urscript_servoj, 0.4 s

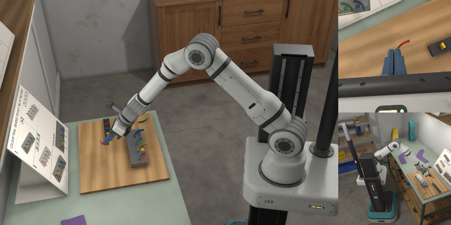R joints 104 45 98 -90 -17 -101, -39 -689 856, 15 -63 -76, -99 -10 -11, 1. Torso joints 467. Base. Camera 1151 -165 1877, -80 -17 -57, -19 98 -4
servoj([1.8074, 0.7797, 1.7061, -1.5792, -0.2993, -1.7558])
rq_move(254)
set_torso([0.467])
set_base([0.000, 0.000, 0.0000])

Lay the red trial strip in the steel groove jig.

servoj([1.6329, 0.6600, 1.8695, -1.4337, 0.1920, -1.3244])
rq_move(255)
